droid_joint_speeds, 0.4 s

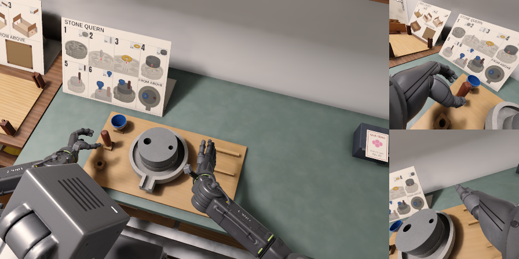R joints 31 47 -64 120 0 -51 130, 496 -74 181, 33 73 -59, 89 -46 -8, 25, tips 47 87 63, 23 120 81, 4 129 86, -15 122 82, -34 103 72. L joints 14 62 -54 114 -16 -49 158, 498 261 126, 62 -53 -59, -60 -80 9, 45, tips 13 -11 105, 20 -68 105, 5 -68 105, -9 -34 56, -18 -33 50. Torso joints 854. Base. Camera -14 -215 1219, 50 13 -85, 28 -96 2

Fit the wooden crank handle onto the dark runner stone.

[-0.03, 0.03, -0.01, 0.00, -0.11, 0.05, -0.02, 0.70, 0.000, 0.000, 0.000, 0.000, 0.000, 0.000, 0.000, 0.000, 0.000, 0.000, 0.000, 0.000, 0.000, 0.000, 0.000, -0.25, -0.11, 0.24, -0.09, -0.21, 0.06, -0.03, 0.45, 0.000, 0.000, 0.000, 0.000, 0.000, 0.000, 0.000, 0.000, 0.000, 0.000, 0.000, 0.000, 0.000, 0.000, 0.000, 0.001, 0.000, 0.000, 0.000]
